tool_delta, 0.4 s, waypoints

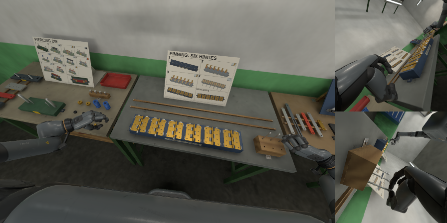R 572 554 272, -12 7 99, -97 -21 -10, 0, tips 17 35 107, 25 54 109, 6 44 66, -13 41 58. L -329 581 350, 55 77 32, -67 64 -38, 15, tips 17 -24 108, 26 -68 109, 6 -44 75, -13 -40 67. Base. Head 6 54. Camera 676, 0 81 59, 100 0 0

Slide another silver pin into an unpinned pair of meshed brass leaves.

R460515488499500499501t501506498i499494496m500501498r500500499 L500500500500500500501t500501501i500500500m500500500r500500500 B500500500 E501500
